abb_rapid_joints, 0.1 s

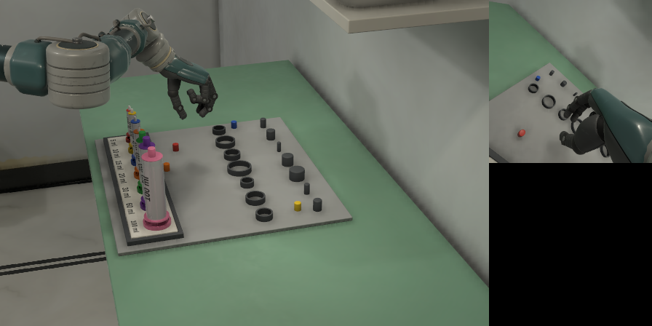R joints 90 28 -97 110 50 -68 73, 533 55 121, 3 1 -100, 94 33 3, 24, tips 15 28 125, 24 66 126, 6 67 125, -10 40 66, -21 39 59. Torso joints 673. Camera 590 -1510 805, 3 89 -46, 100 -4 -2
MoveAbsJ [90.0,27.9,-97.1,110.5,50.1,-68.5,73.1], vmax, fine, tool0;
g_MoveTo 23.6;
Set_thumb [15.1,27.6,124.6];
Set_index [23.8,65.8,125.5];
Set_middle [5.9,66.6,125.3];
Set_ring [-9.8,40.5,66.0];
Set_little [-21.5,38.8,59.4];
Set_torso [673.3];

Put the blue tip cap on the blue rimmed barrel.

MoveAbsJ [87.3,18.5,-98.0,99.5,48.5,-68.3,75.3], vmax, fine, tool0;
g_MoveTo 24.0;
Set_thumb [15.3,27.7,124.6];
Set_middle [5.8,66.5,125.3];
Set_ring [-9.8,40.5,66.1];
Set_little [-21.2,38.8,59.5];
Set_torso [679.4];
